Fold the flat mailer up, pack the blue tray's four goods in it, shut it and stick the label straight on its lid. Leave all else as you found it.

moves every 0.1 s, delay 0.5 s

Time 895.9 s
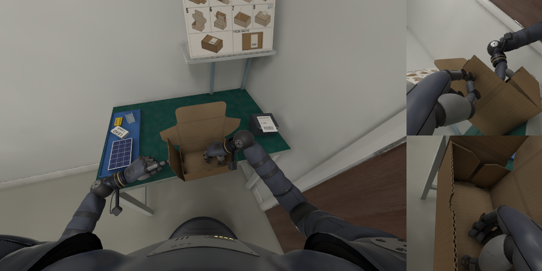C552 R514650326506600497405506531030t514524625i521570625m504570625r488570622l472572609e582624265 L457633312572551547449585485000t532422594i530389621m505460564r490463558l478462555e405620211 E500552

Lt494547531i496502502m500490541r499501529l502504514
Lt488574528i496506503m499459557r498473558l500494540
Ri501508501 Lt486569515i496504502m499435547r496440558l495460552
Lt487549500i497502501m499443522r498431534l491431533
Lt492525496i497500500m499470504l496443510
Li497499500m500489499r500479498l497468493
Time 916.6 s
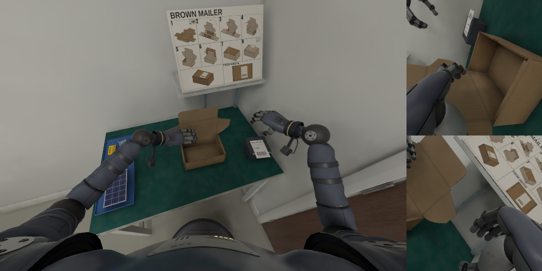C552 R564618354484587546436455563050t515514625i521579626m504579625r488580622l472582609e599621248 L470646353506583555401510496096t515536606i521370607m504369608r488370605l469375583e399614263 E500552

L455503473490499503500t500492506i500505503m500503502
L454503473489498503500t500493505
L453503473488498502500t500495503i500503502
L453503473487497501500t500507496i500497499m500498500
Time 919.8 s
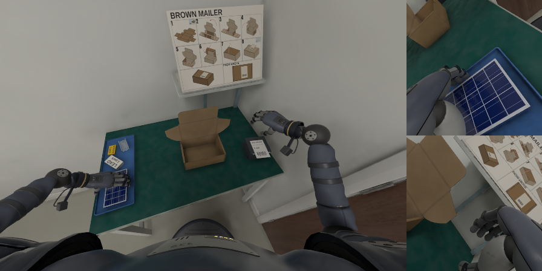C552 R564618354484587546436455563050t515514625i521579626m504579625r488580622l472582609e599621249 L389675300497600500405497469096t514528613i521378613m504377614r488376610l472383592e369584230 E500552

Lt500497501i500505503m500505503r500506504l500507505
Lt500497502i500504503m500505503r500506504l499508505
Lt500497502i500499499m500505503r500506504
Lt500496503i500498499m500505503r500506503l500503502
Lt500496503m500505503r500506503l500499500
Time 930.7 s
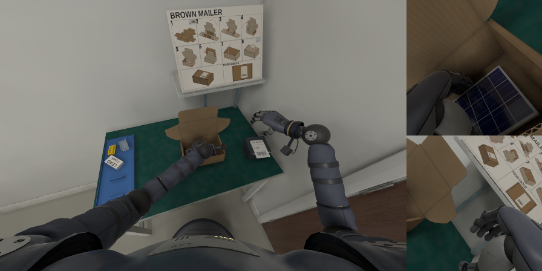C552 R564618354484587546436455563050t515514625i521579626m504579625r488580622l472582609e599621249 L500675353500600499522499402096t515510624i520397624m504394625r487394622l472398603e445624274 E500552

hold
Lt501497501
hold
Lt501497501i499506501
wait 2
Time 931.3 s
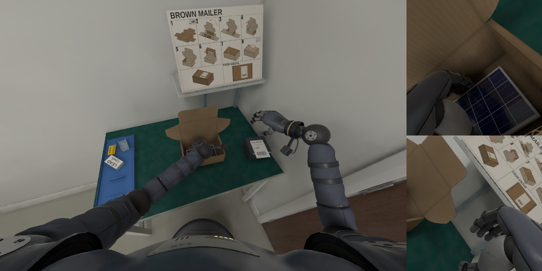C552 R564618354484587546436455563050t515514625i521579626m504579625r488580622l472582609e599621249 L500675353500600499522499402096t515511623i520399625m504394625r487394622l472398603e445624274 E500552

Lt501496501i500506501
hold
hold
Li500507501
Lt501495501
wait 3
Lt501494502
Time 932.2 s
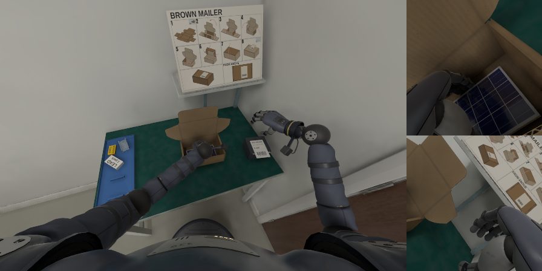C552 R564618354484587546436455563050t515514625i521579626m504579625r488580622l472582609e599621249 L500675353500600499522499402096t515511623i520400624m504393625r487394622l472398603e445624274 E500552

hold
Lt501494501
Lt501494501i499507501m499498500
Lt500495500
hold
Lt500495501
Li500508502m500499500
hold
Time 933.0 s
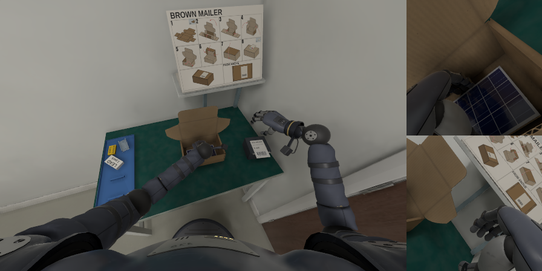C552 R564618354484587546436455563050t515514625i521579626m504579625r488580622l472582609e599621249 L500675353500600499522499402096t515511623i520400624m504393625r487394622l472397603e445624274 E500552

Li500508502m500499500
Lt500495501i500508502m500499500l499497498
hold
Li500508502
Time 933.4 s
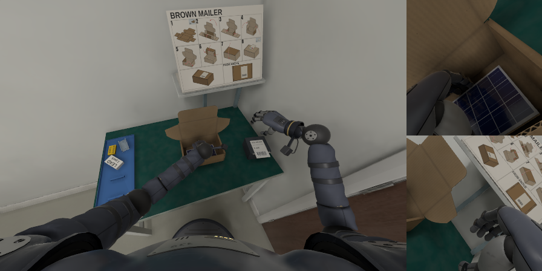C552 R564618354484587546436455563050t515514625i521579626m504579625r488580622l472582609e599621249 L500675353500600499522499402096t516510623i520399624m503392625r487394622l472397603e445624274 E500552

Lm501500500
Li500509501
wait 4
Li499508502m499500501
hold
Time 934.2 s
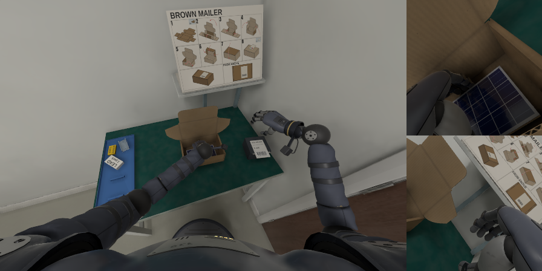C552 R564618354484587546436455563050t515514625i521579626m504579625r488580622l472582609e599621249 L500675353500600499522499402096t515511623i521400625m504393625r487394622l472397603e445624274 E500552

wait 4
Lt501496501i500506500m500498499r500498499
hold
hold
Li499505500m500497499
Ll499497498
hold
Li500505501
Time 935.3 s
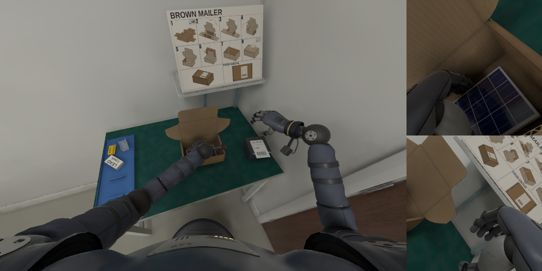C552 R564618354484587546436455563050t515514625i521579626m504579625r488580622l472582609e599621249 L500675353500600499522499402096t515511623i520400624m504393625r487393621l472397603e445624274 E500552

Lm499497499
hold
Li500505502
hold
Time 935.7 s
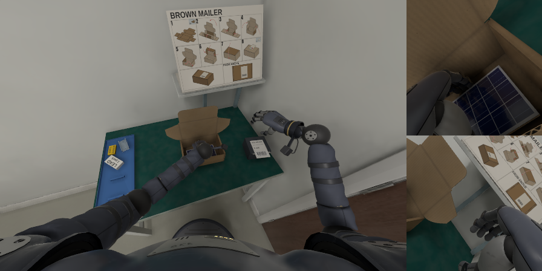C552 R564618354484587546436455563050t515514625i521579626m504579625r488580622l472582609e599621249 L500675353500600499522499402096t515510623i519399623m504393624r487392621l472397603e445624274 E500552

hold
hold
Lm500497500
Li501506502
Li501506502
Li501506501
Li500506501l500497498
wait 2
Li499505501l499497498
hold
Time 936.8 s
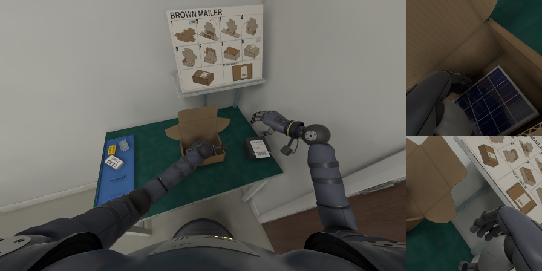C552 R564618354484587546436455563050t515514625i521579626m504579625r488580622l472582609e599621249 L500675353500600499522499402096t515510623i521398624m504392624r487392621l472397603e445624274 E500552

Lm500497499l499497498
Li500506500
hold
hold
Ll499497498
hold
Li499505502
Ll499497498
Lm500498500
Lm500498500l499497498
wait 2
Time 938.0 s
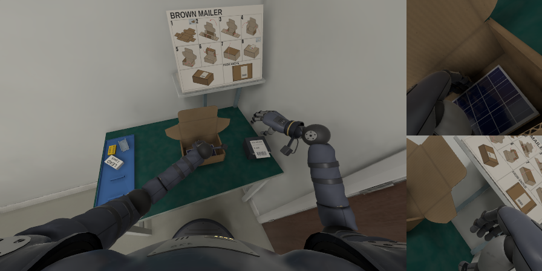C552 R564618354484587546436455563050t515514625i521579626m504579625r488580622l472582609e599621249 L500675352500600498522498402096t515510623i521398623m504392624r487392621l472396602e445624274 E500552

hold
Li500506501
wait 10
Lt501498501i500506502
hold
Lm499499500
hold
hold
hold
hold
Li501506501
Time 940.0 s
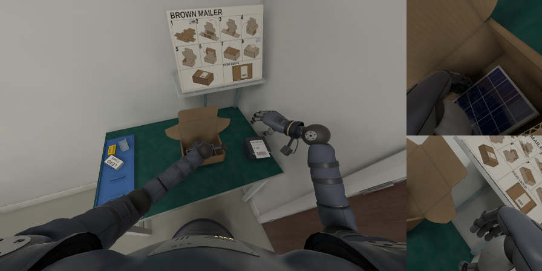C552 R564618354484587546436455563050t515514625i521579626m504579625r488580622l472582609e599621249 L500675352500600499522499402096t515510623i520398624m504392624r487392621l472394601e445624274 E500552

Lt500495501i501507501m500504501r500505501l500502501
Lt500497500m500500501r500500501l500499499
Lt500503498i500499499m500494497r500495498l500496497
Lt501502499i500494498m500492497r500493497l500495497
Li500491497m500492496r500495497
Lt501502499i500490496m500491496l500496497
Lt501503499i500493498m500491496
Lt501504499i500498500r501499500l500497498
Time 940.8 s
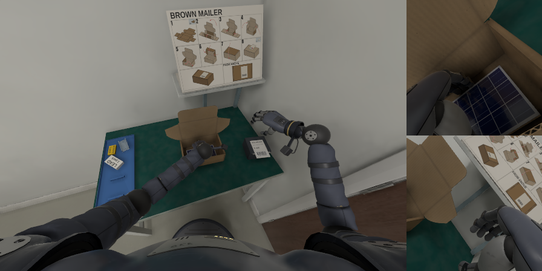C552 R564618354484587546436455563050t515514625i521579626m504579625r488580622l472582609e599621249 L500675353500600499522499402096t516510623i521399624m504393625r487395621l472397603e445624274 E500552

Lt501506499m500491497l499496497
Lt502506498m500490497
Lt502506498l499499499
Li500501501m499492498r500501501l499500500
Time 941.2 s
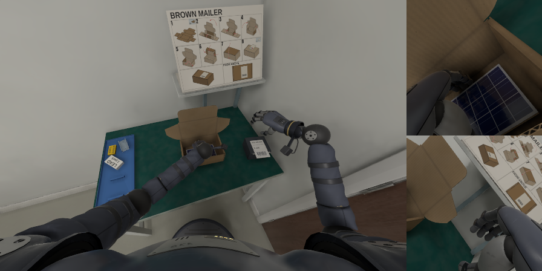C552 R564618354484587546436455563050t515514625i521579626m504579625r488580622l472582609e599621249 L500675352500600498522498402096t515508623i521390621m504391623r487388618l472392600e445624274 E500552

L500499501t499504500i500505503m500501502r500506503l500507504
L500498502t499505500i500506503m500503502
L500495502i500508503m500504502r500506502
L499493502t499501500m500505501r500505501
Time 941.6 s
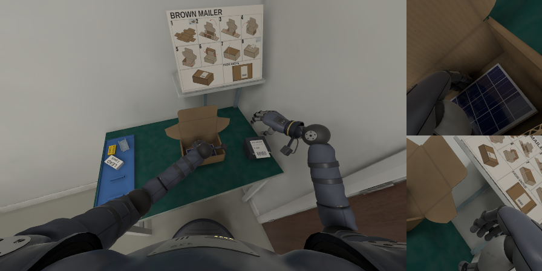C552 R564618354484587546436455563050t515514625i521579626m504579625r488580622l472582609e599621249 L500675352500600497522497402096t516508623i521388621m504390622r488387618l472390599e445624274 E500552

L499487502t500502499i500499500m499500500
L500480501t500487503i500506502m500504501
L500468500500501499500t500475504i500513503m500507501
L500456499t500501500i500502500m500502500e494494509
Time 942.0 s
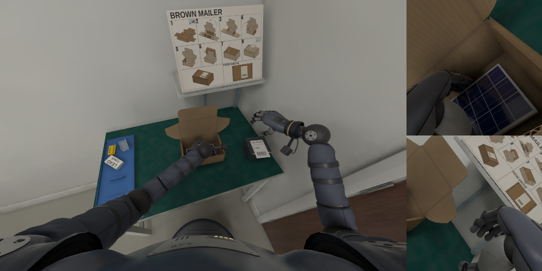C552 R564618354484587546436455563050t515514625i521579626m504579625r488580622l472582609e599621249 L500675353500600498522498402096t516509624i521392623m504391624r488391621l473398604e445624274 E500552

L495452495498502498500t500509498i500496499
L488457489496505496500
L477470482493507496500m500499500e472499499
L465486475490508497500e461498495
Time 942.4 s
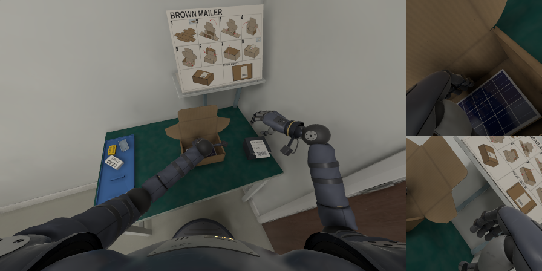C552 R564618354484587546436455563050t515514625i521579626m504579625r488580622l472582609e599621249 L500670353500600498522498402096t515509624i521395624m504394625r488396622l473401605e445624275 E500552

L456496476488508497500
L452499480489509496500
L450500484490509495500
L448500485490508495500
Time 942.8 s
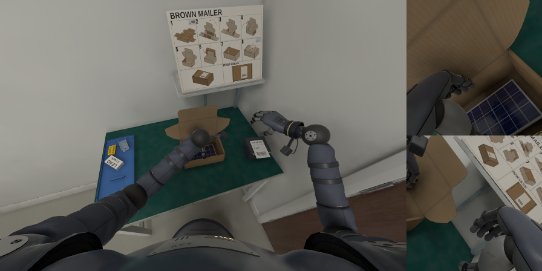C552 R564618354484587546436455563050t515514625i521579626m504579625r488580622l472582609e599621248 L497651351504600495518495402096t515508624i521397625m504397625r488396622l473401605e440622277 E500552

L448500486490508495500
L448501487492509495500
L448501489494509495500
L448501492497509495500
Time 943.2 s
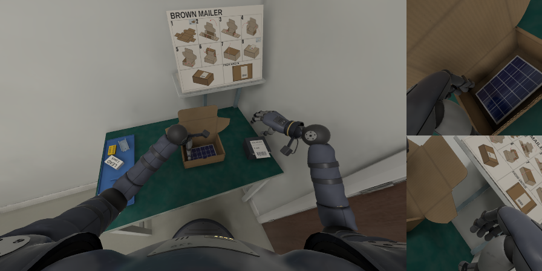C552 R564618354484587546436455563050t515514625i521579626m504579625r488580622l472582609e599621248 L480647341508598480505480402096t515509624i521397625m504397625r488396622l473401605e423621273 E500552

L448502496500508495500
L448503499502508496500
L447503501504508497500
L447504503506508498500
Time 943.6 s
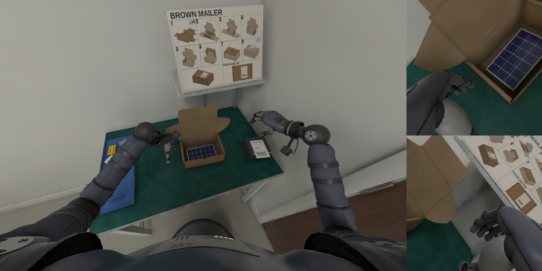C552 R564618354484587546436455563050t515514625i521579626m504579625r488580622l472582609e599621248 L458647334512593466490467406096t515509624i521397625m504397625r488396622l473401605e405617265 E500552

L448504504508507499500
L449504505509507500500
L448504505510506501500
L448505505511505502500
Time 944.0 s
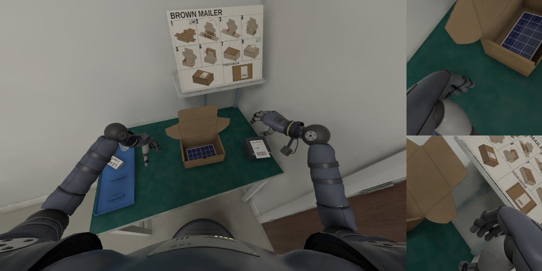C552 R564618354484587546436455563050t515514625i521579626m504579625r488580622l472582609e599621248 L436648332514592463476467409096t515509624i521397625m504397625r488396622l473401605e391611255 E500552

L448505504512505504500
L448505504512504505500
L449504504511503506500
L450504503510502508500
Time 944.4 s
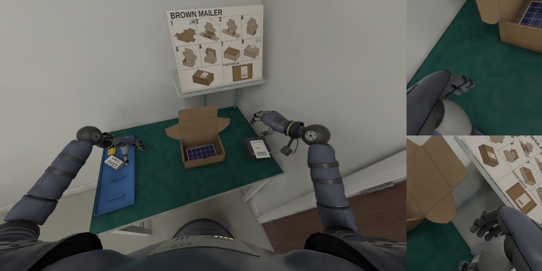C552 R564618354484587546436455563050t515514625i521579626m504579625r488580622l472582609e599621248 L413649333512595472465478409096t515509624i521397625m504397625r488396622l473401605e382604248 E500552

L464503502508501506500
L485502501
hold
L501499500500500501500
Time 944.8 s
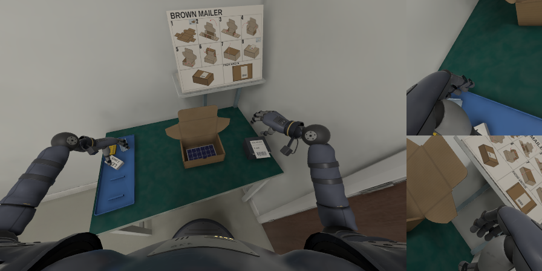C552 R564618354484587546436455563050t515514625i521579626m504579625r488580622l472582609e599621248 L390652336507599488459492409096t515509624i521397625m504397625r488396622l473401605e378600242 E500552

hold
Lt500499500m500501500r500501500l499499500
L500505500t500489500i500508500m500510500r500509500l499505503
L500511500500500499500t500487500i500511500m500512500r500512500
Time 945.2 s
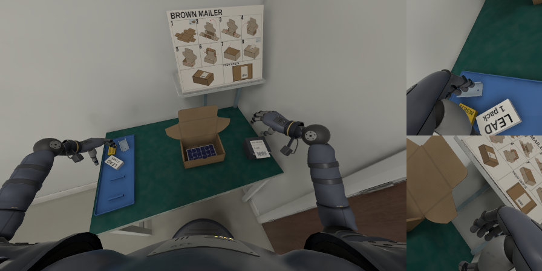C552 R564618354484587546436455563050t515514625i521579626m504579625r488580622l472582609e599621248 L375653337499600499458499409096t515509624i521397625m504397625r488396622l473401605e377599240 E500552

L500515500501501499500t500488500i500511500m500512500r500512500l500508503
L500516500502501499500t500495500i500503500m500505500r500505500l500501501
L500516500t500497500m500501500r500504500l500503501
L500516500501501499500t500492500i500503500m500501500
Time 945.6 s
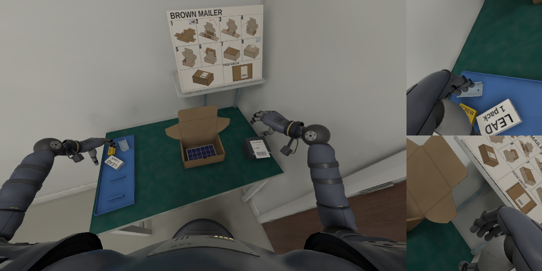C552 R564618354484587546436455563050t515514625i521579626m504579625r488580622l472582609e599621248 L375653337499600499458499409096t515509624i521397625m504397625r488396622l473401605e377599240 E500552

L499516500t500499500i500503500m500502500
L499516500501501499500i500499500m500501500
L500517500i500501500m500501500l500501501
L500518500501500500500t500502500
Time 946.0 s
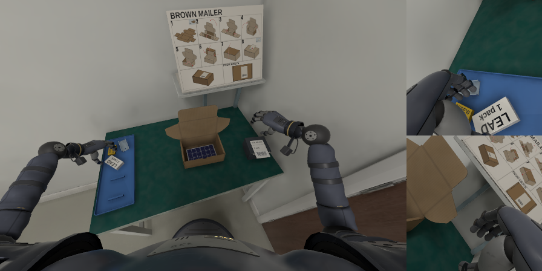C552 R564618354484587546436455563050t515514625i521579626m504579625r488580622l472582609e599621248 L375658337500600501457501410071t515496624i521409626m504410625r488409622l472408608e379601240 E500552

L500519500m500501500
L499519499l500499500
L500514500l500499500
hold
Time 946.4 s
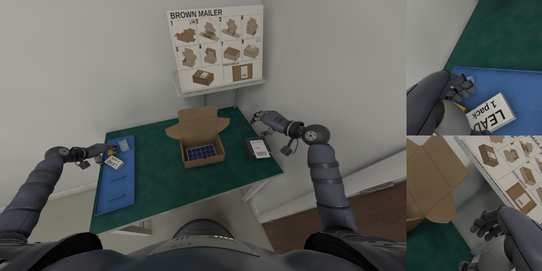C552 R564618354484587546436455563050t515514625i521579626m504579625r488580622l472582609e599621248 L375666337501600502456502410067t515493624i521410626m504411625r488411622l472409608e382604241 E500552

L500501500
hold
Lt500498500m500501500l500501500
Lt500494500i500504500m500505500r500505500l500506501
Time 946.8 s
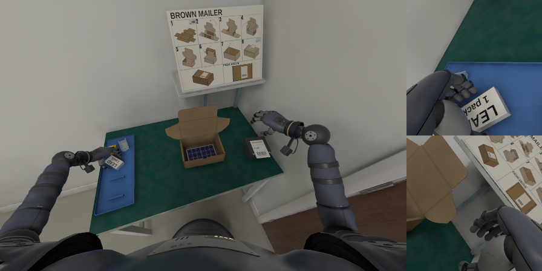C552 R564618354484587546436455563050t515514625i521579626m504579625r488580622l472582609e599621248 L375674337502600503456503410068t515494624i521411626m504412625r488411622l472410609e385608243 E500552

hold
Lt500494500i500504500m500505500r500505500l500506500
Lt500495500i500504500m500505500r499505500l500504500
Lt500495500i500504500m500505500r499505500l500503500
Lt500495500i500504500m500505500r500505500l500504500
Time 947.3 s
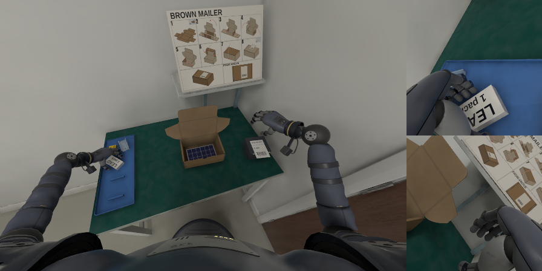C552 R564618354484587546436455563050t515514625i521579626m504579625r488580622l472582609e599621249 L375675338501600503456503410068t515495624i521412626m504412625r488411622l473410609e385608244 E500552

Lt500495500i500505500m500505500r500505500l500504500
Lt500495500i500505500m500505500r500505500l500504500
Lt500495500i500505500m500505500r500505500l500504500
Lt500495500i500506500m500505500r500505500l500504500
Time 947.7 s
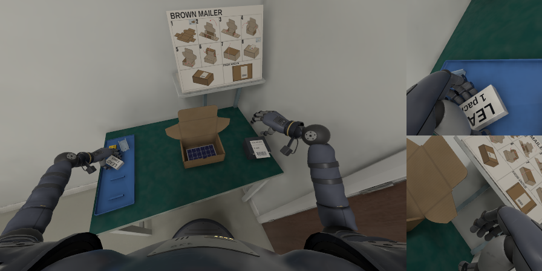C552 R564618354484587546436455563050t515514625i521579626m504579625r488580622l472582609e599621249 L374675338501600503456503410058t515491624i521417626m504419625r488418622l473418609e385608244 E500552

Lt500499500i500506500m500499500r500505500l500504500
Li500506500m500499500r500499500l500504500
Lt500494500i500502500m500502500r500501500l500505500
Lt500488499i500504499m500504499
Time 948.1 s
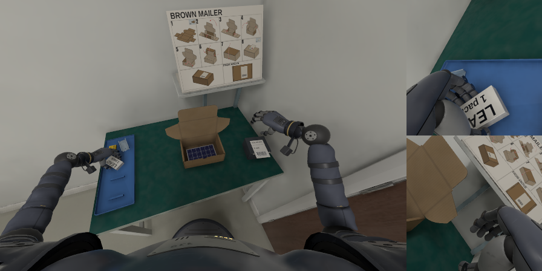C552 R564618354484587546436455563050t515514625i521579626m504579625r488580622l472582609e599621249 L375675338501600503456503410049t515488624i521423626m504424625r487424622l473422609e385608244 E500552

Lt501482498i500507498m500505499
Lr500502499
Lt501482498i500508498m500505499r500503499l500501500
Lt501483498
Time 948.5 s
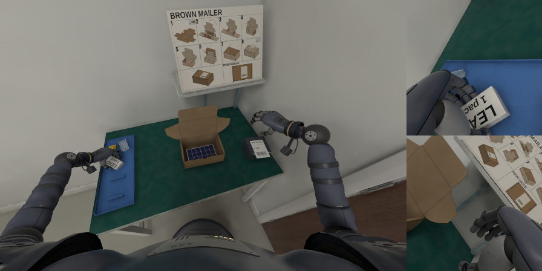C552 R564618354484587546436455563050t515514625i521579626m504579625r488580622l472582609e599621248 L375675338501600503456503410048t515489624i521427626m504425625r487426622l473427609e385608244 E500552

Lr500502500
hold
hold
L500498500
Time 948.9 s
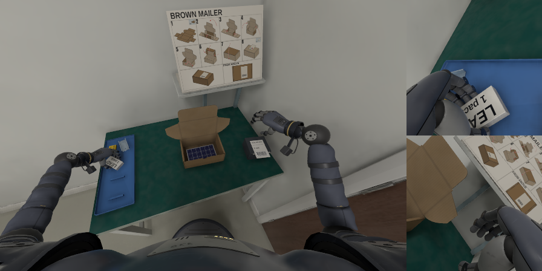C552 R564618354484587546436455563050t515514625i521579626m504579625r488580622l472582609e599621249 L375675338501600503456503410045t515487624i521427625m504427625r487427622l473430609e385608244 E500552

L500495500
L500488500
L500481500
L503474500500501500500
L508469500499503500500
L518466500499507500500
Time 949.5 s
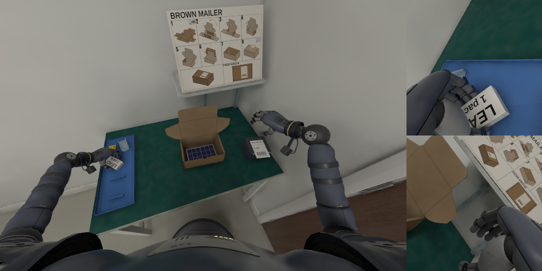C552 R564618354484587546436455563050t515514625i521579626m504579625r488580622l472582609e599621248 L375675337501600503456503410045t515487624i521427625m504427625r487427622l473431609e385608244 E500552

L530467500499510499500
L540472498498511499500
L546477496498512499500
L550484494498513499500
